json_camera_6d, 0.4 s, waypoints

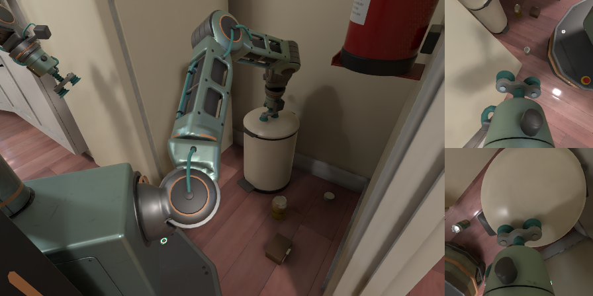R 176 -116 950, -3 69 72, 89 -31 33, 40. L -400 -159 668, 54 61 58, -35 79 -50, 40. Camera 869, -5 -78 -62
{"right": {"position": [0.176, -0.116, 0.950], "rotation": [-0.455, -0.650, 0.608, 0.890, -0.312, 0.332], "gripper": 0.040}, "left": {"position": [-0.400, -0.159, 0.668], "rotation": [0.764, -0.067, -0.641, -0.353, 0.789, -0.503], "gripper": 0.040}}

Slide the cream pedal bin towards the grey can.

{"right": {"position": [0.174, -0.103, 0.963], "rotation": [-0.454, -0.649, 0.610, 0.890, -0.310, 0.333], "gripper": 0.000}, "left": {"position": [-0.400, -0.159, 0.668], "rotation": [0.764, -0.067, -0.641, -0.353, 0.789, -0.502], "gripper": 0.040}}
